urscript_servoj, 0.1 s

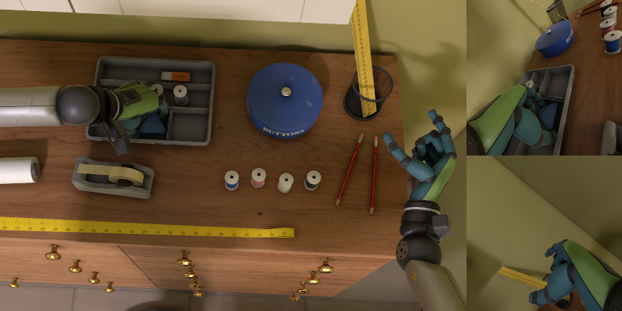R joints 82 47 -117 83 -67 -40 -110, 715 -197 183, 50 86 5, 86 -50 3, 55, tips 15 -1 125, 15 95 126, 6 44 74, -10 40 66, -21 39 60. L joints 57 65 -80 112 44 -45 44, 516 261 19, 2 -2 -100, -95 30 -2, 37, tips 15 -10 124, 15 -80 125, 6 -45 66, -10 -42 58, -22 -41 52. Camera 215 -137 1035, 31 19 -93, 55 -84 1
servoj([1.4283, 0.8127, -2.0410, 1.4467, -1.1757, -0.6941, -1.9235]) # right
rq_move(109) # right
set_thumb([0.015, -0.001, 0.125]) # right
set_index([0.015, 0.095, 0.126]) # right
set_middle([0.006, 0.044, 0.074]) # right
set_ring([-0.010, 0.040, 0.066]) # right
set_little([-0.021, 0.039, 0.060]) # right
servoj([1.0027, 1.1390, -1.4035, 1.9563, 0.7693, -0.7904, 0.7679]) # left
rq_move(157) # left
set_thumb([0.015, -0.010, 0.124]) # left
set_index([0.015, -0.080, 0.125]) # left
set_middle([0.006, -0.045, 0.066]) # left
set_ring([-0.010, -0.042, 0.058]) # left
set_little([-0.022, -0.041, 0.052]) # left

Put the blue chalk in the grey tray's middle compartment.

rq_move(111) # right
set_thumb([0.015, -0.001, 0.124]) # right
set_index([0.016, 0.094, 0.126]) # right
set_ring([-0.010, 0.040, 0.065]) # right
set_little([-0.021, 0.039, 0.059]) # right
servoj([1.0038, 1.1402, -1.4026, 1.9582, 0.7705, -0.7912, 0.7675]) # left
rq_move(155) # left
set_index([0.015, -0.079, 0.125]) # left
set_ring([-0.011, -0.041, 0.058]) # left
set_little([-0.021, -0.041, 0.052]) # left
